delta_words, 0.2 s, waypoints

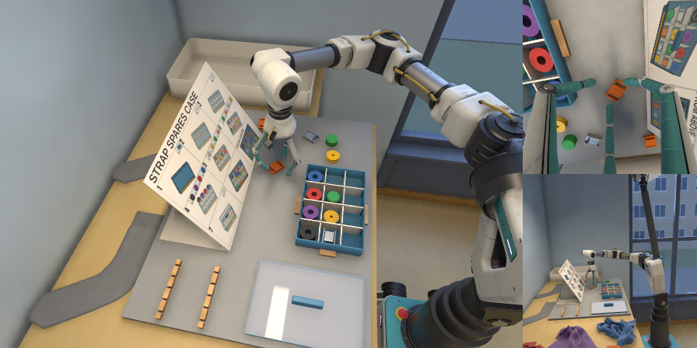R 27 766 630, 0 100 0, -62 0 78, 62, tips 0 -37 200, 32 18 200, -32 18 200. Base. Camera 816, -3 79 61, 100 3 0

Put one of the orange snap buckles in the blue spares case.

R down 21 cw 1 close 14t500509500i492496500m508496500 B500500500
